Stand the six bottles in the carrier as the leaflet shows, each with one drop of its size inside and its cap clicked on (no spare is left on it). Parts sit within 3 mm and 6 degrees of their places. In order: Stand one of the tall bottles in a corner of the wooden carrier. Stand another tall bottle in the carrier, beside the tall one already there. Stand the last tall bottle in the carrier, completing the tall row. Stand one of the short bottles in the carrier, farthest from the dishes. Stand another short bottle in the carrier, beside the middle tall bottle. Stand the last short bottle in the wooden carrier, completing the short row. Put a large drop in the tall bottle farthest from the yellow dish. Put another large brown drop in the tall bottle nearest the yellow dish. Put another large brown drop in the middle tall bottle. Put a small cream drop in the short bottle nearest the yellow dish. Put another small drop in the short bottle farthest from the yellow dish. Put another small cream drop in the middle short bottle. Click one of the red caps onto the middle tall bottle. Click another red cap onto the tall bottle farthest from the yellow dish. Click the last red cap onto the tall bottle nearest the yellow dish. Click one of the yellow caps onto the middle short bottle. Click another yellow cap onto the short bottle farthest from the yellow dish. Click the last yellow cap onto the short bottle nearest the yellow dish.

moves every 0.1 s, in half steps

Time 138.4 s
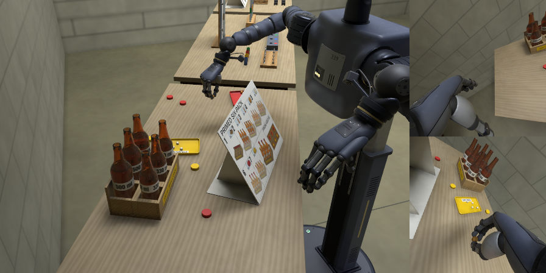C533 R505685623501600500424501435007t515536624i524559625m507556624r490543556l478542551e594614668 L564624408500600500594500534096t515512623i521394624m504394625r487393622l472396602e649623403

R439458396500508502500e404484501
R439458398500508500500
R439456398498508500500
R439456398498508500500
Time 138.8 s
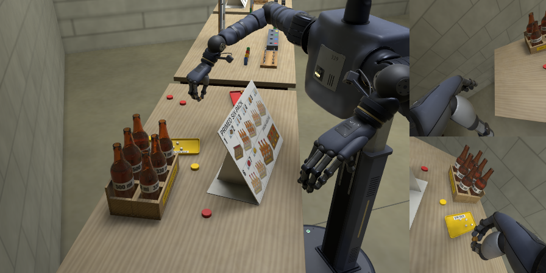C533 R493676603500600500421500438007t515536624i524559625m507556624r490543556l478542551e571609667 L564624408500600500594500534096t515512623i521394624m504394625r487393622l472396602e649623403

R439456396500508500500
R439458396500508502500
R439458398500508502500
R439456398500508500500e393458432
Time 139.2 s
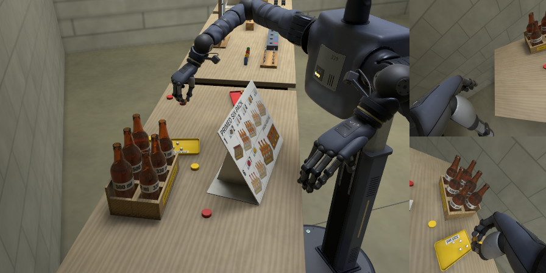C533 R477666577500600500417500444007t515536624i524559625m507556624r490543556l478542551e545602657 L564624408500600500594500534096t515512623i521394624m504394625r487393622l472396602e649623403

R439456398500508500500e401454423
R439456398500508502500e411456415
R441456396500506502500
R441456396500506500500
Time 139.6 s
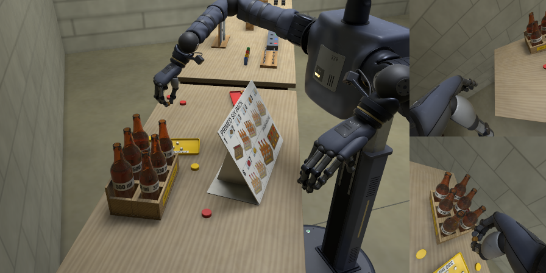C533 R464656553500600500415500448007t515536624i524559625m507556624r490543556l478542551e525592638 L564624408500600500594500534096t515512623i521394624m504394625r487393622l472396602e649623403

R439460398500508500500
R435462399498508502500
R430470402498506502500e453484390
R427480408500506502500e460490386
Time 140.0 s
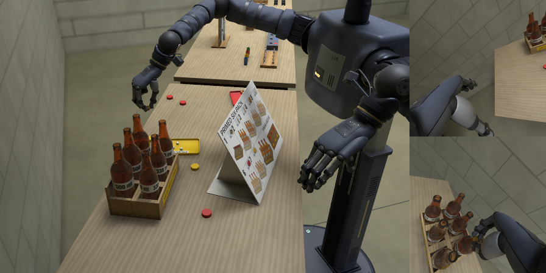C533 R448648531501600500412501453007t515536624i524559625m507556624r490543556l478542551e512587614 L564624408500600500594500534096t515512623i521394624m504394625r487393622l472396602e649623403

R429490418500506502500e469504392
R434498434500506502500
R450502455500504502500
R468502477500502502500
